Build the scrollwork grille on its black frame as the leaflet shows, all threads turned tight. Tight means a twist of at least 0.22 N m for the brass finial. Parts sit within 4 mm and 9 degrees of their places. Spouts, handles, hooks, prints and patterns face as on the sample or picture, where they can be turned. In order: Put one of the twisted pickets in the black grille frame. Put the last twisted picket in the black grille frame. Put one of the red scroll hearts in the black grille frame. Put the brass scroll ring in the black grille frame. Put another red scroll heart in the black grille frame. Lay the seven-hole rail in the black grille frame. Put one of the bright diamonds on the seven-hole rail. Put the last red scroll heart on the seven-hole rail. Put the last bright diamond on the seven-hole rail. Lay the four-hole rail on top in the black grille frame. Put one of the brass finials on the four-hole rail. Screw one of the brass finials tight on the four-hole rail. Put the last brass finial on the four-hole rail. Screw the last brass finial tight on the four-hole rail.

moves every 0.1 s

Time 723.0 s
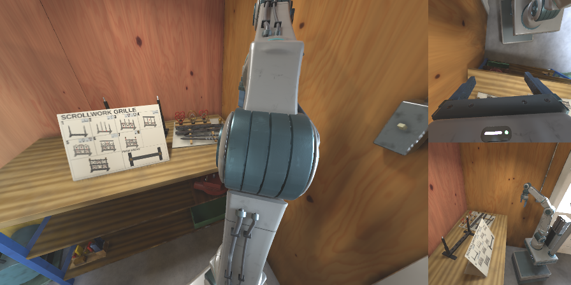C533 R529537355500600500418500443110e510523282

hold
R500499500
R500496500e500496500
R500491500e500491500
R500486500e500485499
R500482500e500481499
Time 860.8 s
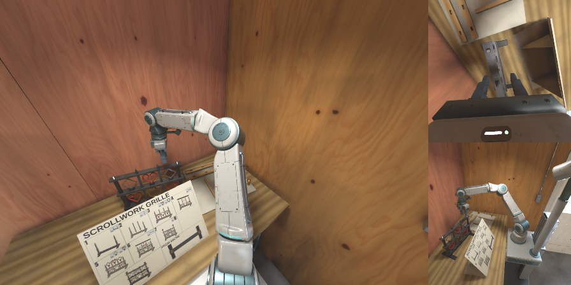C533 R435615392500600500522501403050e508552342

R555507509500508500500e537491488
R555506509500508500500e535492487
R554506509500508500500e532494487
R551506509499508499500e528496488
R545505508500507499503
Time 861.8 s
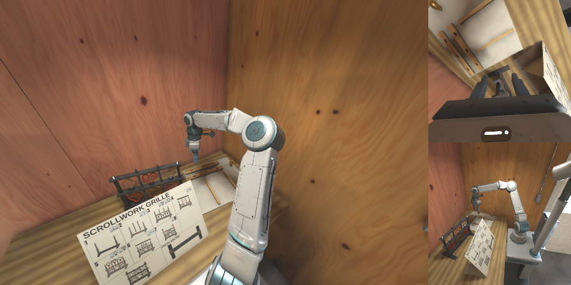C533 R472619398500600500504500400053e530548333

hold
hold
hold
R499500500
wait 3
R500500500
R502503501499501500500
R504508502498501501500e500503504
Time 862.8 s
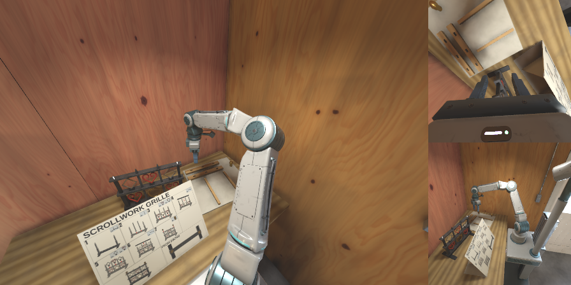C533 R472620399500600500503500400053e530548334

R507515504496501502500e499504505
R511521505495501502500e498505506
R514526506493502502500e498507508
R518531508493503503500e498508509
R522535509493504504500e498509510
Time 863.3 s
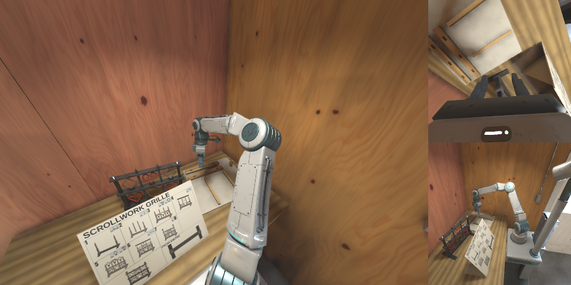C533 R478631401496599490500490400053e529551337

R526538509493504504500e498510511
R530540510493505505500e497511512
R534541511495506504500e496511512
R538542512496507504500e496512512
R542541512498507503500e496512512
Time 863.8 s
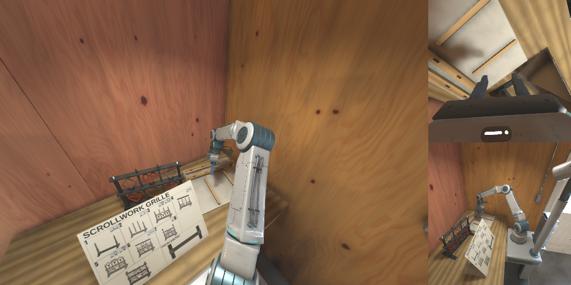C533 R496653407486597480492479403053e528556343

R547539513499507502500e496512512
R551536512501507500500e495511511
R554532512503507498500e494511510
R556528512504507497500e494511509
R557523511505507496500e494510508
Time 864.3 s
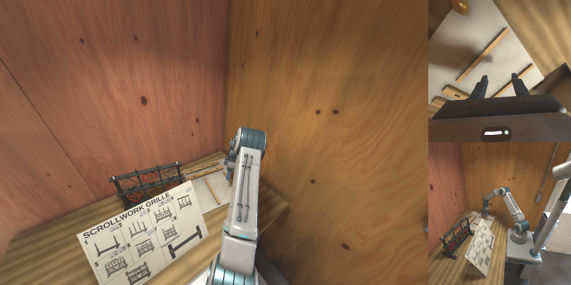C533 R522669413485598485480482404053e526563349

R557517510506506495500e494508507
R555512509506505493500e494507506
R551508508506504493500e495506505
R546504507506503493500e495505505
R541501506505502494500e495505504
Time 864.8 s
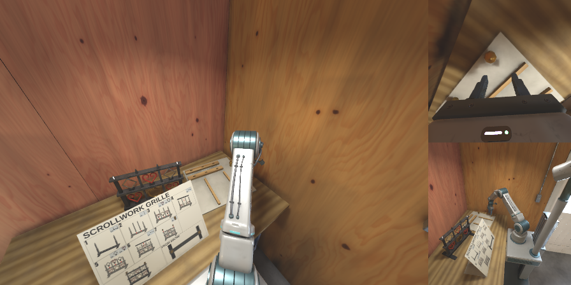C533 R547674417494600496472494404053e523567352

R533499505504501494500e495504503
R525499503503501495500e496502502
R517498502503500496500e497501502
R509499501
hold
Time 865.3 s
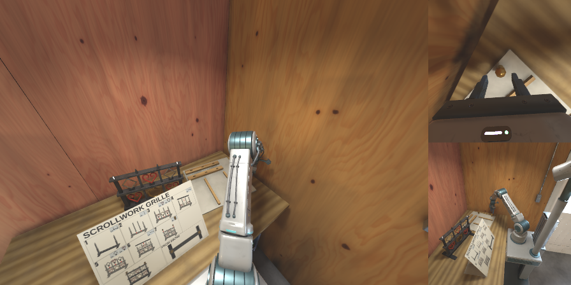C533 R557673419500600500471500404053e522568353

hold
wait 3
R500505500
R499510499
R499516499500501500500
R499519499
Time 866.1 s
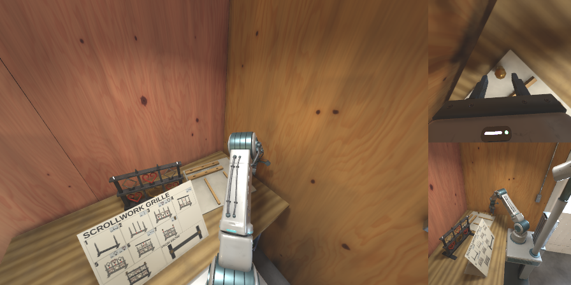C533 R556677418500600500471500404053e522570354

R499521499
R499521499
R498518499
R499513500
R499508500
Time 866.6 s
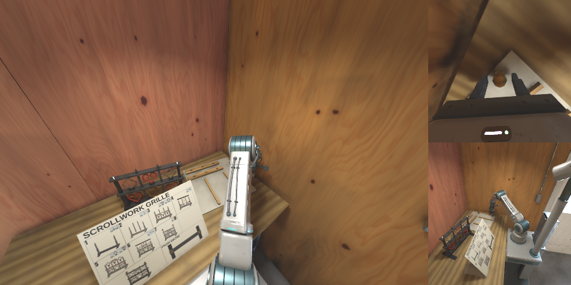C533 R556686418500600500470500405053e523575357

hold
hold
R500499500500500500460
R500499500500500500460
R500499500500500500460
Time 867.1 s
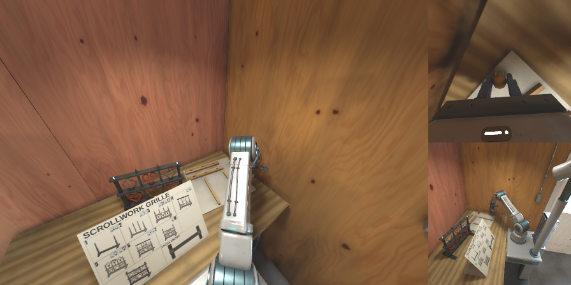C533 R556687418500600500470500405031e523575357

R500500500500500500490
R500500500500500500490
R500500500500500500490
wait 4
R499493500500499500500
R497487499500497500500
R491484497500491500500
R484485494500486500500
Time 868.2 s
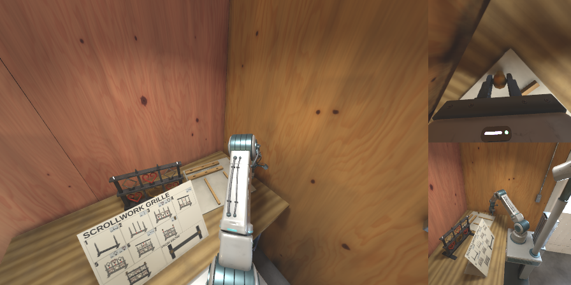C533 R553683417500600500478500402031e522572355

R474484492500482500500
R464483489500480500500
R455481486500479500500
R450480483499479500500e475473483
R447479482499480500500e474473481
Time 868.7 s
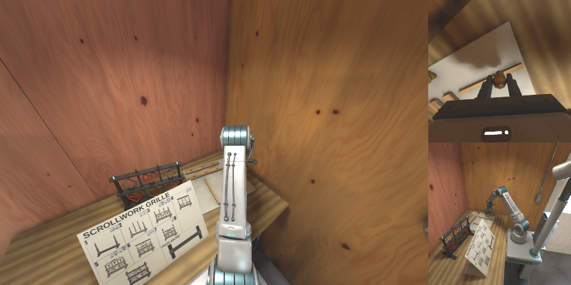C533 R533674411500600500512500401031e514560348

R447479481499480500500e475474480
R447479481500480501500e478475478
R447479481500480501500
R447479481500480501500
R447478481500480500500
